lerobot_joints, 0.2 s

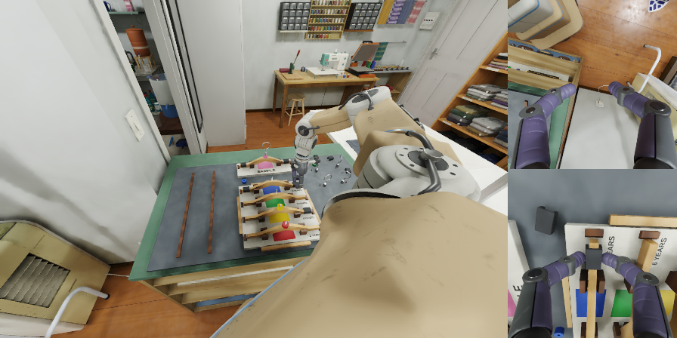R joints 88 75 -125 74 -55 10 -47, 283 -601 52, -1 2 -100, -76 65 3, 19, tips 0 -17 144, 0 19 145. L joints 110 33 -110 108 -77 14 50, 375 248 227, -1 0 -100, 39 92 0, 41, tips 0 29 146, 0 -29 146. Torso joints 635. Base. Head -48 43. Camera 71 -64 650, 49 -55 -68, -75 -67 0
{"right_j1.pos": 88.2, "right_j2.pos": 74.5, "right_j3.pos": -125.0, "right_j4.pos": 74.0, "right_j5.pos": -54.7, "right_j6.pos": 10.3, "right_j7.pos": -47.1, "right_grip.pos": 15, "right_thumb_x.pos": 0.0, "right_thumb_y.pos": -16.8, "right_thumb_z.pos": 144.1, "right_index_x.pos": 0.0, "right_index_y.pos": 18.8, "right_index_z.pos": 145.1, "left_j1.pos": 110.4, "left_j2.pos": 33.4, "left_j3.pos": -109.5, "left_j4.pos": 108.2, "left_j5.pos": -77.3, "left_j6.pos": 13.5, "left_j7.pos": 50.2, "left_grip.pos": 33, "left_thumb_x.pos": 0.0, "left_thumb_y.pos": 29.0, "left_thumb_z.pos": 145.8, "left_index_x.pos": 0.0, "left_index_y.pos": -28.8, "left_index_z.pos": 146.3, "t1.pos": 635.3, "forward.pos": 0.0, "left.pos": 0.0, "turn_left.pos": 0.0, "pan.pos": -48.2, "tilt.pos": 42.9}

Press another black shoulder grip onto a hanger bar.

{"right_j1.pos": 88.7, "right_j2.pos": 75.0, "right_j3.pos": -124.8, "right_j4.pos": 74.7, "right_j5.pos": -55.2, "right_j6.pos": 9.9, "right_j7.pos": -47.1, "right_grip.pos": 26, "right_thumb_x.pos": 0.0, "right_thumb_y.pos": -25.8, "right_thumb_z.pos": 145.1, "right_index_x.pos": 0.0, "right_index_y.pos": 25.8, "right_index_z.pos": 146.1, "left_j1.pos": 110.4, "left_j2.pos": 33.6, "left_j3.pos": -109.5, "left_j4.pos": 108.6, "left_j5.pos": -77.3, "left_j6.pos": 13.5, "left_j7.pos": 50.3, "left_grip.pos": 33, "left_thumb_x.pos": 0.0, "left_thumb_y.pos": 29.1, "left_thumb_z.pos": 145.7, "left_index_x.pos": 0.0, "left_index_y.pos": -29.4, "left_index_z.pos": 146.2, "t1.pos": 635.5, "forward.pos": 0.1, "left.pos": 0.0, "turn_left.pos": 0.0, "pan.pos": -48.2, "tilt.pos": 42.9}
